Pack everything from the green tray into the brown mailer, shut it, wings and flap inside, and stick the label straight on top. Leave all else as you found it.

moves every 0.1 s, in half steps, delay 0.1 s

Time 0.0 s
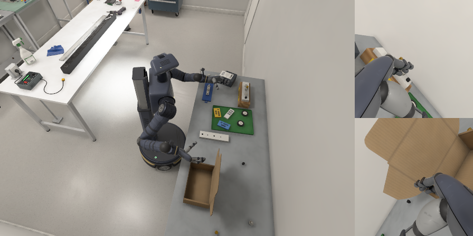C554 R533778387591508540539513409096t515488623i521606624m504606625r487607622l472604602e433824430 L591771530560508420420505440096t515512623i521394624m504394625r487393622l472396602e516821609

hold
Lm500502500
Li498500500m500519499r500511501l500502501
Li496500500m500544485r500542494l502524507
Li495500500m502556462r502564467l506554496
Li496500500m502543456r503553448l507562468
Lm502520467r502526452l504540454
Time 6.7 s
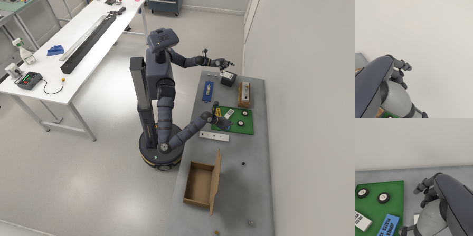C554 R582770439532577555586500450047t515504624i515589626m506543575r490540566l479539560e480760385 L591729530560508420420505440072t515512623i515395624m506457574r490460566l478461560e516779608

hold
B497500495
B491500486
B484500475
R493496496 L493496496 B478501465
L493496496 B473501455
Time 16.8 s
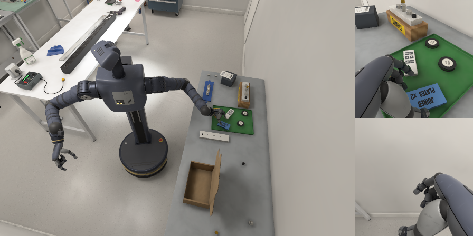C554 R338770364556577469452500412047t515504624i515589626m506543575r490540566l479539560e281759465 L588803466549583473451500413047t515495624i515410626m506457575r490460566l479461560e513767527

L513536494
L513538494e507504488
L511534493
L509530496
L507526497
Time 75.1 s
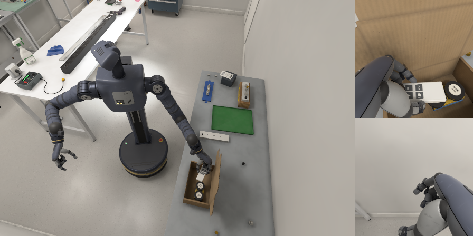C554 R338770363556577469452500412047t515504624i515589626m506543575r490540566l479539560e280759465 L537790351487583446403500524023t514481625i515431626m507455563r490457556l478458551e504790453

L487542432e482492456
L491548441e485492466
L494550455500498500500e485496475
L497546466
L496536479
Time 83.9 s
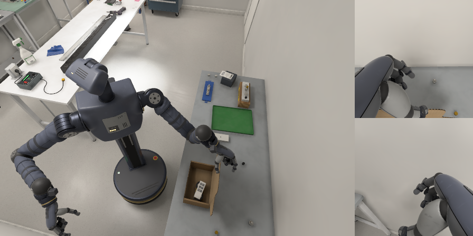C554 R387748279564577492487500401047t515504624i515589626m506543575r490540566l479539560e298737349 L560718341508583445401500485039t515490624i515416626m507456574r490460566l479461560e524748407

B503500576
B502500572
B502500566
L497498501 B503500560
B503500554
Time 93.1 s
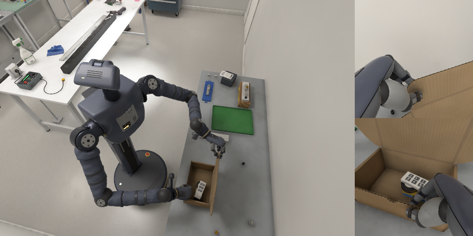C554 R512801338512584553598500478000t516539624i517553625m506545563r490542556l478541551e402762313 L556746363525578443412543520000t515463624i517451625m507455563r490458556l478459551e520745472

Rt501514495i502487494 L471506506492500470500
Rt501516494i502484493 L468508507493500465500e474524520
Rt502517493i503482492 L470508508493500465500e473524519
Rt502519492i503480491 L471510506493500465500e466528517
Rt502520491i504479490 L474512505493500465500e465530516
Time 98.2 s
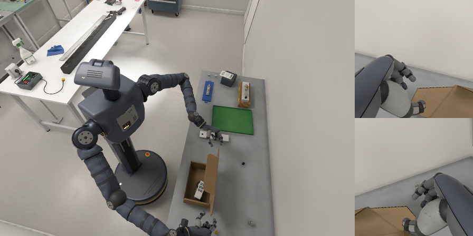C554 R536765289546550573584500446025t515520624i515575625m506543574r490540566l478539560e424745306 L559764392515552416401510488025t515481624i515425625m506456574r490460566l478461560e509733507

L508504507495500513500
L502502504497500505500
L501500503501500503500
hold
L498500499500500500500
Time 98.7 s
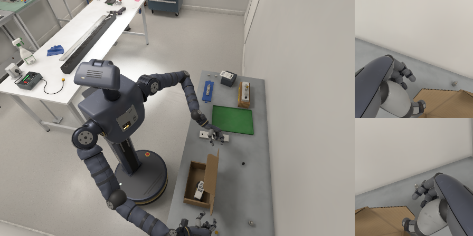C554 R536765289546550573584500446025t515520624i515575625m506543574r490540566l478539560e424745306 L560764393511550414401500487025t515481624i515425625m506456574r490460566l478461560e509730508

hold
L500500500
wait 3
L500502500
hold
hold
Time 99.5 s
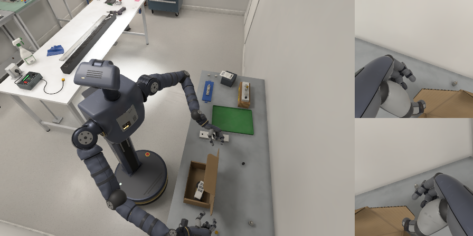C554 R536765289546550573584500446025t515520624i515575625m506543574r490540566l478539560e424745306 L560765393511550414401500487025t515481624i515425625m506456574r490460566l478461560e509731507

hold
R502502504t500504500i500495500 L500504496t500495500i500504500
R507506509 L501508487
R511512516500502500500t500504500i500495500 L503512479i500504500
R516516524t500503500i500495500 L506516471t500496500i500504500
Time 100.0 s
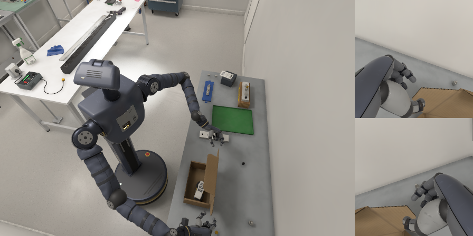C554 R538766291547550573584500446019t515523624i515570626m506543574r490540566l478539560e425745307 L561767391511550414401500488019t515477624i515428625m506456574r490460566l478461560e509734505

R519518527t500503500i500495500 L505518468t500496500i500504500e508526470
R518518525t500503500i500495500 L505516468t500496500i500504500e508524470
R512514519t500503500i500494500 L504512477t500496500i500505500
R508508514t500503500i500494500 L502508485t500496500i500505500
R503504507t500504500i500494500 L500502493t500496500i500505500
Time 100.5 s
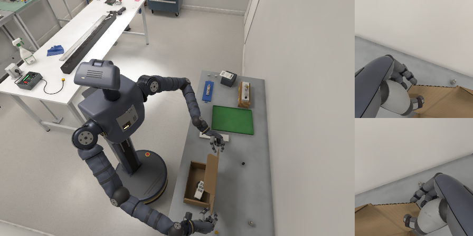C554 R542771297547550573584500445011t515527624i516563626m506543574r490540566l478539560e427747311 L562770383511550414401500487011t515471624i515434625m506456574r490460566l478461560e511740498

Rt500504500i500494500 Lt500496500i500505500
Rt500504500i501494500 Lt500496500i500505500
Rt500504500i501494500 Lt500496500i500505500
Rt500504500i501494499 Lt500495500i501505500
Rt500504500i501495499 L500500500t500495500i501505500
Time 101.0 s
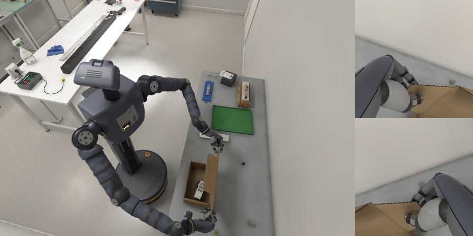C554 R542771297547550573584500445001t515533624i516554626m506544574r490540566l478539560e427747311 L562771383511550414401500487001t515465625i516441626m506456574r490460566l478461560e511741498

Rt500504500 Lt500495500i501505500
Rt500504500i499500500 Lt500495500i500505500
Rt500504500 Lt500495500i500505500
Rt500501500i500499500 Lt500496498i500505498
Rt501507498i502491497m500500499r500500499l501500499 Lt501489496i502512495m501500497r500500498l501500498
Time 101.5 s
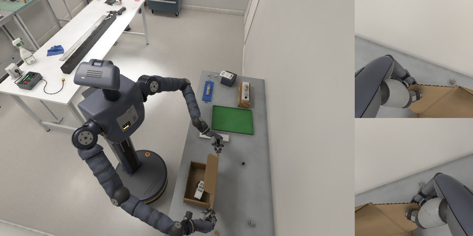C554 R542771297547550573584500446000t515537624i516554626m506544574r490540566l478539560e428747311 L562771383511550414401500487000t515461625i516446626m506456574r490460566l478461560e511741498

Rt501513495i503483493m500500497r500500497l501500497 Lt502481492i503518491r500500497
Rt502518492i504479490 Lt502480491i503518491m500500497l501499497
R495498501500506500500i504481491m500500497r500500497 L495500501500496500500t502480492i501518492m500500497r500500497l501500497
R489500503500512500500t502518493m500500497r500500497l501500497 L489500503500488500500i495518492m500500497r500500497
R481502505500522500500m500500497 L480500502500478500500t502482492m500500497l500500498
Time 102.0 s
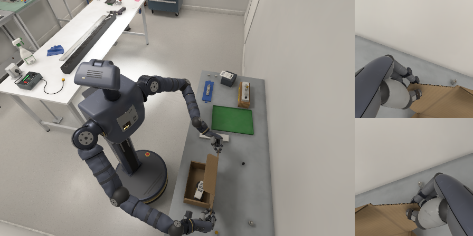C554 R541771297550550571581500442000t515538623i517550625m506544570r490540562l479539557e424749311 L561771383514550414401500484000t515459624i520447625m506456570r490460562l479461556e510742498

R474502508500530500500m500500497r500500497 L474502501501470498500t504482492m500500497r500500497l500500498
R470502515500534500500m500500497r500501497l500500498 L468504499501466498500
R470504519500536500500 L464504497500462500500t506481492i502518491m500500497r500499497l500499498e474560454
R471504525501536498500m500500497r500501497l500500498 L462504494500462500500
R471504529501534498500 L462506489500466500500t507481493m500500497r500499498l500499498
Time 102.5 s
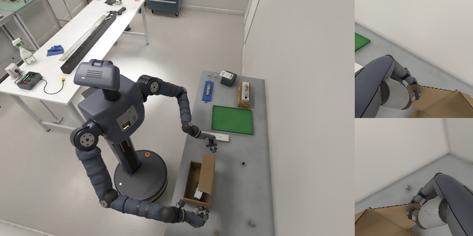C554 R534772300570551551559500419000t514539623i517551625m506544566r490541558l479539553e408760314 L554771384540550424411500453000t512459623i516447625m506456566r490459558l479460553e503757488

R473502533503530499500e478552564 L462506486500470500500
R479504536502524501500t505516494i504480491m500501498r499501499l500501499 L460506481500474500500
R483506536500520500500 L463506476500480500500t508482493i504519492m500499498r499499499l500499499
R486506538500518500500 L467508473500484500500
R490506541502516501500r500502499l500501499e497524552 L471508471500484500500e482524440
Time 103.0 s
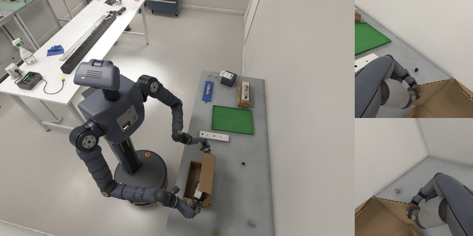C554 R528772307580550533539499408000t515539624i517551625m506545563r490542557l478540552e404772331 L545772380557550434424500435000t515459624i516447625m506455563r490458557l478459551e495768472

R492506542502514501500e496516537 L475508469499484502500r500498499
R496508542502514501500e498514534 L477510465499484502500
R498508538502514501500t501518493l500501500e500512531 L477510465502486501500e467524438
R496512535500512500500e495508520 L477514472502490501500e454526449
R492518530500508500500e488506509 L476522478502492501500e444524465
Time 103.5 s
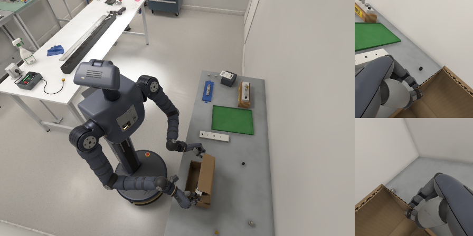C554 R525774316584550521525499403000t517538624i517552625m506545563r490543556l478542551e402776339 L539774373566549444435500424000t518460624i516446626m506455562r490457556l478459551e487774457

R486526524502504501500e479502497 L475528487501496503500t501480492e447520480
R484530519e475500487 L475532495499500502500e460514497
R484534511e475500492 L478536498
R485538510e477502500 L479538499501502503500
R486540508t499519493e478504501 L481540500501504503500t500481492i504520491
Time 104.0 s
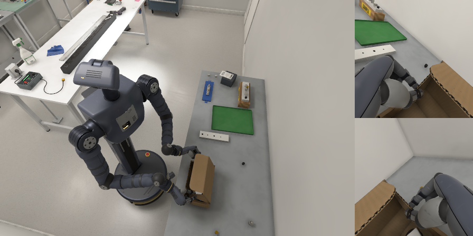C554 R520780319585549519522499402000t517537624i517552625m506545563r490543556l478542551e395776339 L533780373569549446438501421000t518460624i516446626m506455562r490457556l478459551e478778455

R489540507502496504500e480504502 L484540500501506503500
R492540505502494504500e484504507 L488540500501508503500
R493542503502492504500e484502504 L490540501501508503500
R493542503502490501500 L493540500501510503500
R496538502501492503500 L495538501501510503500t499480492
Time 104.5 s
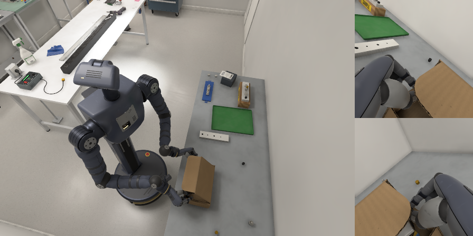C554 R516789319584549522526499403000t515537624i517552625m506545563r490543556l478542551e390778340 L529789374566549444435501424000t518461624i516446625m506455562r490457556l478459551e475778460

R499532502502494504500 L497530501499508502500
R501522503502494504500 L498520499
R503516502 L501514498
L502508497501504503500
hold
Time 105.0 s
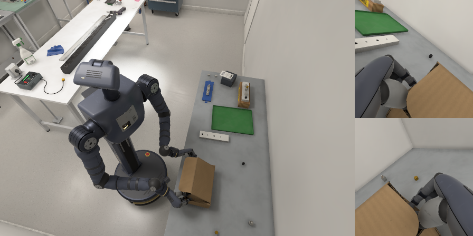C554 R515793319584549524528499404000t515536625i517552625m506545563r490543556l478542551e389777340 L529793375565549442433501426000t517461624i516446625m506455562r490457556l478459551e475778462

hold
Rt501510497i502489496 Lt499490496i502510496
Rt501500500i500499500 L500504496t500499500i500501500
Rt500499500i500502500 Lt500501500i500499500
R503506502t500498500i500503500 Lt500502500i499497500
Rt500497499i500503499 Lt500503499i500497499
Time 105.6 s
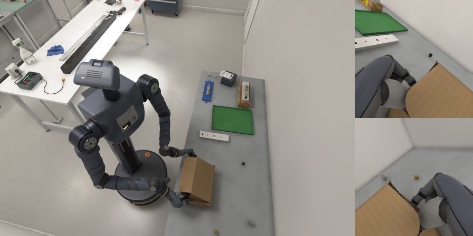C554 R515793319583550525529500404001t515534625i516554626m506545563r490543556l478542551e389777340 L528794375564550442432501426000t517463625i516444626m506455562r490457556l478459551e475778462

Rt500493499i499509499m500500502r500499502l500499501 Lt499507499i499492499m500500502r500501502l500501501
Rt500495500i499510499m500500504r500500504l501498505 Li499492500m500501507r500504504l501503503
Rt500498500i499510499m500499504r500499504l500499503 Lt498504500i499493500m500501505r500501505l501502505
Ri499504500m500499507r500498507l501498505 Li500498500m500501507r500501503
Ri499499501m500500504r500498505l501499504 Li500501500m500500505r500499505l500500502
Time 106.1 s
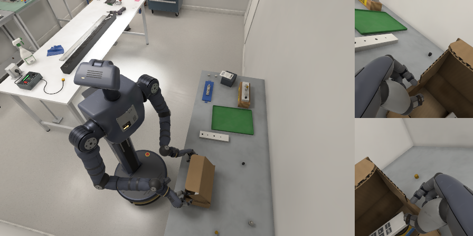C554 R516794320583550525529500404011t515529624i515566624m506544568r490542561l478540555e389777339 L529794374564550441432500427009t516470624i515435625m507456568r490459561l479461555e475778462

Rt500501500i500497501m500501504r500500503 Li500502500m500500505l500500502
Rm500500502r500500502 Lm500500502
Rm500500502l500500502 Lm500500502r500500502
Rm500500502 Ll501500502
Rm500500502r500499501l500500501 Lr500501501
L499500502r500501501
R496500500 L496500502l500500501
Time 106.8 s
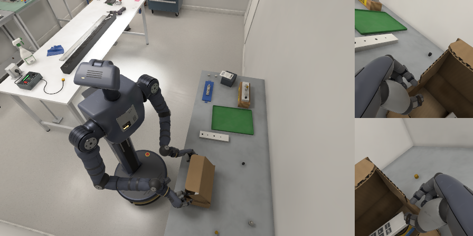C554 R516794319583550525529500404009t515530624i515563625m506544574r490540566l479539560e389777339 L529794374564550441432500427008t515470624i515436625m507457574r490459565l479461559e475778463

R493500500 L492500505
R486500501 L486500508
R476500497 L478500513
R470500492500498500500 L477500523502504501500
R467498481499496502500 L480500537503508502500e504490551
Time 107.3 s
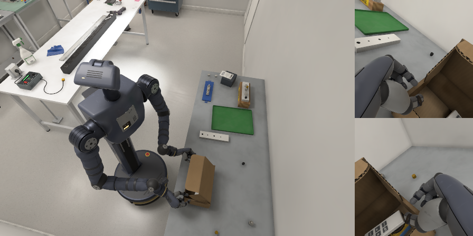C554 R511794319582550526530500404009t515530624i515563625m506544574r490540566l479539560e384777338 L524794378563551441431500428008t515470624i515436625m507457574r490460566l479461559e473778466

R467496466498494503500 L491498550506514501500
R470492457497490505500 L505496559508520502500
R473474463495484509500e471452408 L519490553511526504500
R479452481493478512500 L532480540514530504500
R484434504491474515500 L541472525514532504500
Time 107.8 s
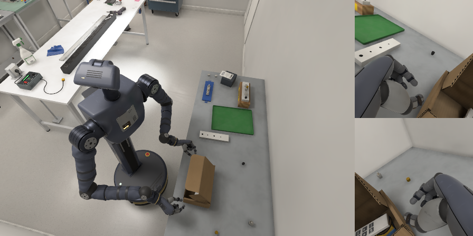C554 R503788310575557533541498409009t515530624i515563625m506544574r490540566l479539560e376767319 L526792391548558434418504443008t515470624i515436625m507457574r490460566l479461559e481769488

R488420528491472515500 L549468511514532504500e574440548
R493414543491472515500 L555468502514532504500
R498416550491474515500 L557466499515534506500
R503426558491476515500 L555466491515534506500
R510442562493478512500 L555464486514532504500
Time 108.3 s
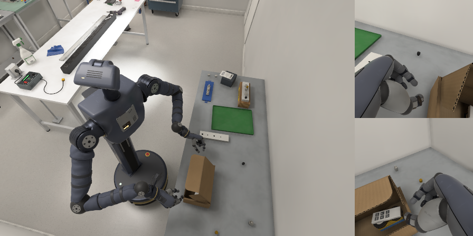C554 R500767322557570543562498421008t515530624i515563625m506544574r490540566l479539560e381753302 L540783391524569431404506472008t515469624i515436625m507457574r490460566l479461559e500752497

R518458567495482509500e558488488 L554468476514532504500
R525470568495486509500 L552468463516534505500
R527480567496488507500 L551472449515532506500
R527486565497490505500 L551474435513532505500e555476447
R521490554498492503500 L544478419513532505500e554484430
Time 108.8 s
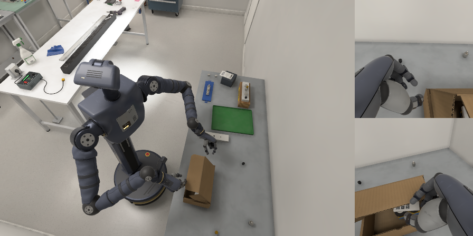C554 R506760341546576546571500430008t515530624i515563625m506544574r490540566l479539560e398753303 L553776379500578438400503504008t515469624i515436625m507457574r490460566l479461559e515742490

R515494537 L537482410512528503500e547492414
R508496521499498502500 L525490408511522502500
L511502411506514501500
L497514419503508502500
L489520428502504501500
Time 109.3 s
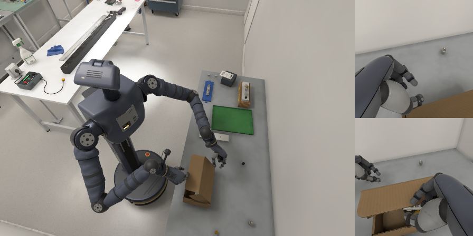C554 R508759346544577547573500432008t515530624i515563625m506544574r490540566l479539560e403754305 L558775356487583445402500522008t515469624i515436625m507457574r490460566l479461559e523743467

R500500500 L487520443
L490516462
L494508478
hold
L498500499
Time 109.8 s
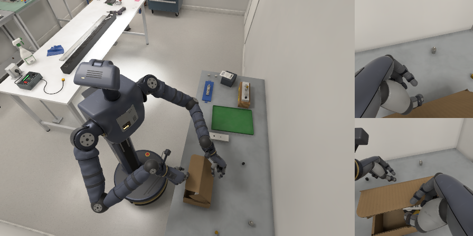C554 R508759346544577547573500432008t515530624i515563625m506544574r490540566l479539560e403754305 L556778346487583445403500523008t515469624i515436625m507457574r490460566l479461559e522746458

hold
hold
R503500499 L497506501
R507500500 L496510502
R513500501 L495516501500502500500
R516502500 L492520502
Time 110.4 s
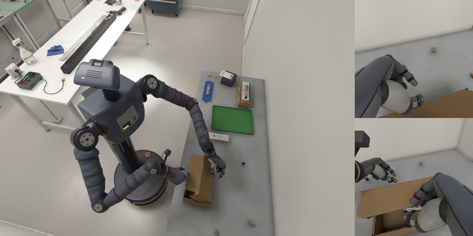C554 R510759346544577547573500432008t515530624i515563625m506544574r490540566l479539560e405754305 L556779346487583445403500523008t515469624i515436625m507457574r490460566l479461559e522747458

R514502499500502500500 L492518502
R510502499 L493514503
R504510500 L492508502e501498505
R500518500 L490506501
R497522501 L495504501
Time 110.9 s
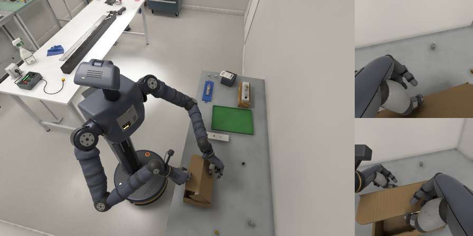C554 R512761346544577547572500431008t515530624i515563625m506544574r490540566l479539560e406755307 L553783347487583446403500523008t515469624i515436625m507457574r490460566l479461559e521748459

R498524499 L496504502
R498526499 L497500501
R498528499 L497500501
R497530501500504500500i499501500 L496502500
R496532502500508500500 L495504501
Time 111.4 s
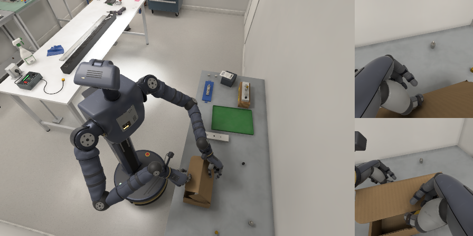C554 R512767346544577546572500431008t515530624i516562625m506544574r490540566l479539560e403758309 L552784347487583445403500523008t515469624i515436625m507457574r490460566l479461559e521748459

R495534504500508500500 L492506502
R495534504500508500500e487514513 L493506503
R499526502500508500500i499502500e494510510 L495506501
R504518500500508500500 Lt499502501
R509514501500508500500i499503501
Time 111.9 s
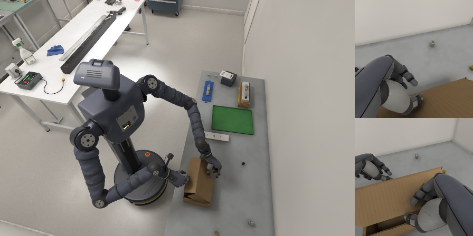C554 R511775346548577543567500425008t515530624i515562625m506544574r490540566l479539560e401761312 L551785348487583445403500523007t515468624i515436625m507457574r490460566l479461559e520749460

R509514501500506500500 L498504499t499503501
R510516499500506500500i499504501 L497504501
R510514499500508500500 L497504501
R510512499500508500500 L497504501t499504500
R507514500500506500500i499505501 L497504501t499505500
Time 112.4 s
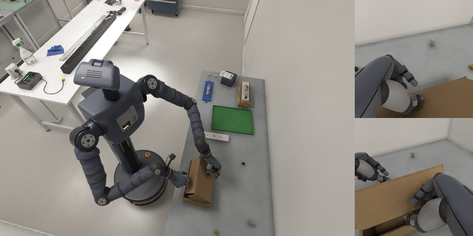C554 R514779346551577539561500421008t515530624i515562625m506544574r490540566l479539560e402764316 L551785348487583445403500523006t516467624i515436625m507457574r490460566l479461559e520749460

R507516500500506500500 L497506501
R506518501500508500500 L496506500t498506501
R504518500500508500500i499506501 L495508501
R504518500500508500500 L495508501t498507502
R503522499500508500500 L493510500t497507502
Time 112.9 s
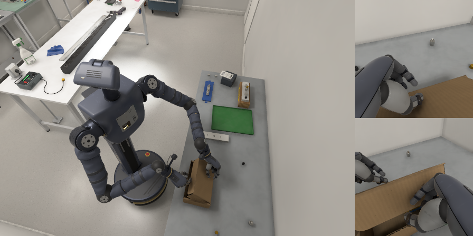C554 R515783346553577536556500417008t515530624i515562625m506544574r490540566l479539560e402767320 L550786348487583445403500523006t516467623i515436625m507457574r490460566l479461559e519750460

R500528500500508500500 L491514499t497508502
R497528501i499506501 L490518501
R497526501500502500500i499507502e493504503 L490520501t497509502
R496524500 L491520499t496510502
R494520499 L493522500
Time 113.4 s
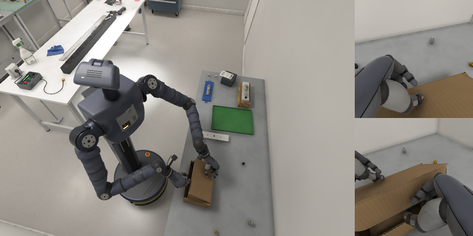C554 R514790347555577534552500415009t515530624i515563626m506544574r490540566l479539560e400769323 L548788349487583445403500523005t517467624i515436625m507457574r490460566l479461559e518751461

R491514499i499505501 L494522499t495511501
R488504500i499504500 L494522499t494511501
R483496501i499503500 L494524499t494511501
R477492503 L494524499t493511502
R468488507i499502500 L494526499t493511502
